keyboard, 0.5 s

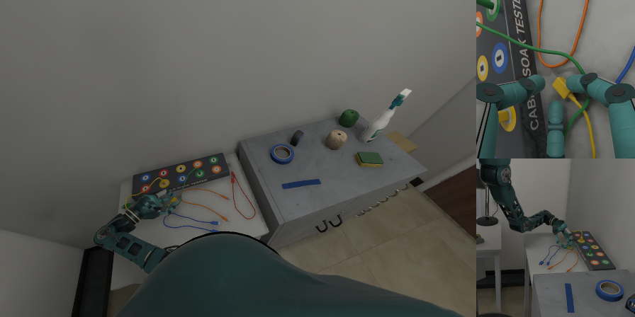R -301 702 311, 39 70 59, -38 71 -59, 28, tips 0 -22 153, 19 11 153, -19 11 153. Base. Camera 735, 0 79 61, 100 0 0

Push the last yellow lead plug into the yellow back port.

> d1 f13 w1 x1
